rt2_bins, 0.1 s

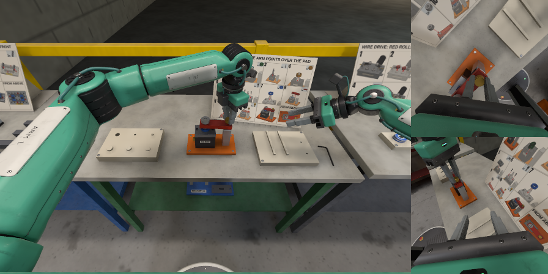R 605 -305 981, 35 74 -58, 90 -43 0, 52. L 616 -87 969, 0 0 -100, -86 -50 0, 22. Base. Head 0 46. Camera 136 -3 1373, 69 0 -72, 0 -100 0

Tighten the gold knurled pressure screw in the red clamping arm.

0 128 128 128 128 128 128 135 128 128 128 128 128 86 255 128 128 128 128 128
